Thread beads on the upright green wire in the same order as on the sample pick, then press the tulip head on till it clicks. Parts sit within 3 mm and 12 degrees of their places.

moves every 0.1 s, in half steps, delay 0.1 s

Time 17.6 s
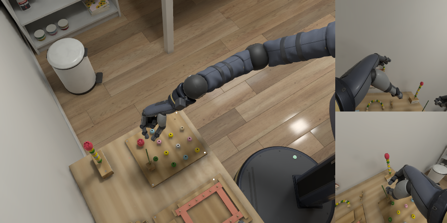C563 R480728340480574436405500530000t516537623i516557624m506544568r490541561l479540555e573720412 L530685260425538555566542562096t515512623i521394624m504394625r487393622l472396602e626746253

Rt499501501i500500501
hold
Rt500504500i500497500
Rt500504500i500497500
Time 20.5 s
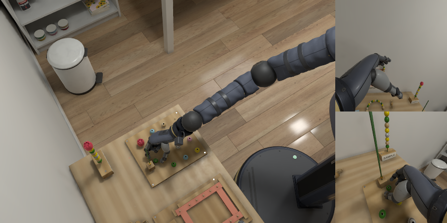C563 R481782339483583447405500530020t515522624i515572625m507544573r490540565l479539559e580731400 L530685260425538555566542562096t515512623i521394624m504394625r487393622l472396602e626746253

R500512500t500501500i500498500m500500501r500500501l500500501
R500506500t500504499i500495499m499500500r499500500l501500500
Rt500499500i500499500m500500501r500500501l500500501
Rm500500501r500500501
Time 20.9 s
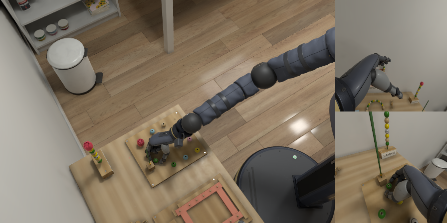C563 R481784338483583447405500530016t515525624i515569625m506543573r490540565l479539559e580731399 L530685260425538555566542562096t515512623i521394624m504394625r487393622l472396602e626746253

Ri500501500
Rt500503500i500496500
Rt500504500i500495500
Rt500504500
Rt500504500i500495500
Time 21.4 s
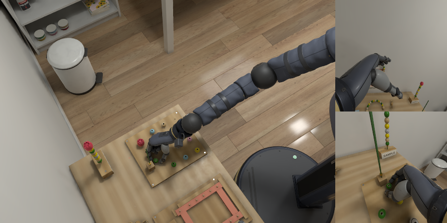C563 R481784338483583447405500530012t516527624i515566625m506543574r490540566l478539560e580731399 L530685260425538555566542562096t515512623i521394624m504394625r487393622l472396602e626746253

Rt499504500i500495500
Rt499504500i500495500
Rt499504500i500494500
Rt500502499i500496499m500500499r500500499l501500499
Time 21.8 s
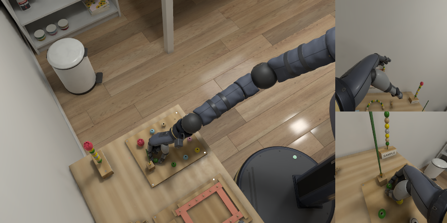C563 R481784338483583447405500530008t515530625i515562626m506543574r490540566l478539560e580731399 L530685260425538555566542562096t515512623i521394624m504394625r487393622l472396602e626746253

Rt500503499i501496498m500500497r500500497l501500498
R500500500l501500497
R500496500t500507499i501494499m500500497r500500497
R500486500m500500497l500500498
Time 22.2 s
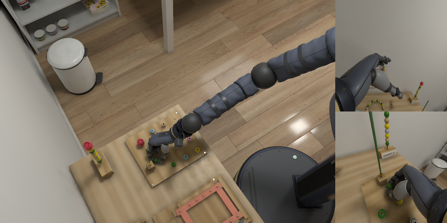C563 R481784339483583447405500530007t515530624i516561625m506544571r490540563l479539557e580731399 L530685260425538555566542562096t515512623i521394624m504394625r487393622l472396602e626746253

R500472500
R502448500m500500498r500501498l500501499
R504426500e494490528
R508410504494500498500e492486536
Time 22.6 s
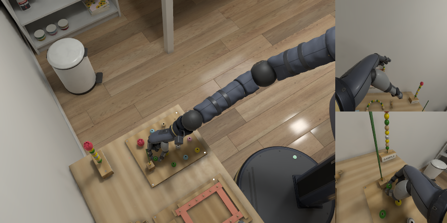C563 R481776338483583447405500530007t515530625i516561626m507544569r490540561l479540556e580731401 L530685260425538555566542562096t515512623i521394624m504394625r487393622l472396602e626746253

R510402506490500494500e492486536
R512398508488500492500e490484532
R514398508488500494500e488482528
R514398508488500494500e486478526
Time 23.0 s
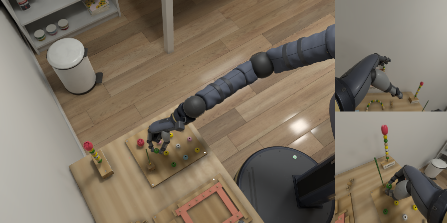C563 R484752340486579440405506531007t515530625i516561626m507544568r490541561l479540555e578727410 L530685260425538555566542562096t515512623i521394624m504394625r487393622l472396602e625746252

R512402508490500494500
R502410506490500494500
R490426504492500496500
R480448502496500498500
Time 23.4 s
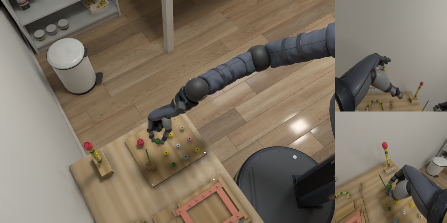C563 R485735341488575435405511530007t515530625i516561626m507544568r490541561l479540555e575723412 L530685260425538555566542562096t515512623i521394624m504394625r487393622l472396602e626746252

R476466500
R480482500
R486490500
R494496500
